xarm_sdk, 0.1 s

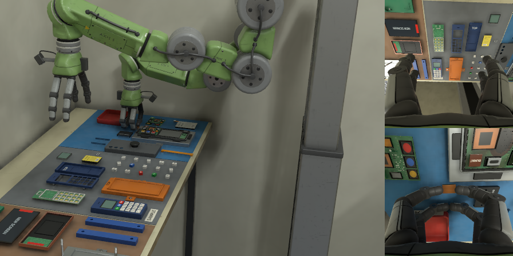R 531 -219 862, 0 0 -100, 0 100 0, 19, tips 18 -17 131, 18 18 131, -18 7 130, -18 -7 130. L 542 284 1110, 0 0 -100, 0 -100 0, 126, tips 18 74 147, 18 -74 147, -18 -74 147, -18 74 147. Base. Camera -27 1606 1616, 17 -92 -37, -98 -20 4
right.set_servo_cartesian([530.8, -218.7, 862.3, 179.8, 0.2, 179.8])
right.set_gripper_position(129)
right.move_thumb(18.4, -16.9, 131.3)
right.move_index(18.4, 18.3, 131.1)
right.move_middle(-18.4, 7.4, 130.3)
right.move_ring(-18.4, -7.4, 130.4)
left.set_servo_cartesian([542.3, 283.5, 1110.0, -180.0, 0.1, 0.0])
left.set_gripper_position(850)
left.move_thumb(18.4, 74.0, 146.6)
left.move_index(18.4, -74.1, 146.5)
left.move_middle(-18.4, -74.1, 146.5)
left.move_ring(-18.4, 74.1, 146.5)
base.move(0.0, 0.0, 0.0)

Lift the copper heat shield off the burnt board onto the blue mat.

right.set_servo_cartesian([530.7, -218.7, 861.9, 179.8, 0.3, 179.8])
right.set_gripper_position(173)
right.move_thumb(18.4, -20.9, 131.3)
right.move_index(18.4, 22.3, 131.1)
right.move_middle(-18.4, 9.8, 130.4)
right.move_ring(-18.4, -9.7, 130.4)
left.set_servo_cartesian([542.2, 283.4, 1110.1, -179.9, 0.2, 0.0])
